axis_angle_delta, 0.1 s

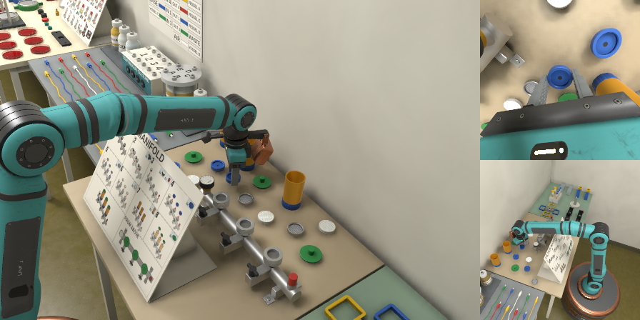R 596 -445 42, 0 0 -100, 94 34 0, 45. Base. Camera -437 -615 901, 79 12 -61, 19 -98 5

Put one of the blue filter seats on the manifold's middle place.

position: -4.2 -2.8 3.2; rotation: -0.74 -0.43 -0.51 0.1; gripper: 4.2
